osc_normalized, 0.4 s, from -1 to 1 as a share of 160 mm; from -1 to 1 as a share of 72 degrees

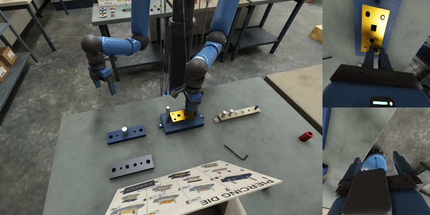R 428 -416 117, 6 -4 -100, -50 -87 0, 94. L 524 -2 76, 1 0 -100, -97 -25 -1, 18. Base. Camera 989 -113 645, -64 -3 -77, -2 100 -3

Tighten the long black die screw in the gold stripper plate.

[0.000, 0.000, 0.000, 0.000, 0.000, 0.000, -1.00, 0.000, 0.000, 0.000, 0.001, 0.002, 0.012, 1.00, 0.000, 0.000, 0.000]
